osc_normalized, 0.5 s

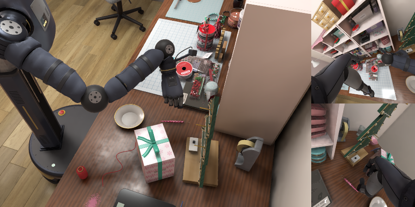R 619 -294 145, 8 0 -100, 11 -99 0, 10, tips 18 29 107, 17 65 108, 6 43 74, -10 40 66, -22 39 59. L 504 -93 502, 0 0 -100, -100 0 0, 96, tips 15 12 123, 21 -106 124, 4 -106 125, -13 -107 122, -28 -104 102. Camera 493 -966 1010, 4 62 -79, 100 -8 -2

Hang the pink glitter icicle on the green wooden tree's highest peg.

[0.045, 0.032, -0.493, 0.009, -0.011, -0.351, 0.79, 0.000, 0.000, 0.000, 0.000, 0.000, 0.000, 0.000, 0.000, 0.000, 0.000, 0.000, 0.000, 0.000, 0.000, 0.000, 0.000, 0.000, 0.000, 0.000, 0.000, 0.000, -1.00, 0.000, 0.000, 0.000, 0.000, 0.000, 0.000, 0.000, 0.000, 0.000, 0.000, 0.000, 0.000, 0.000, 0.000, 0.000]
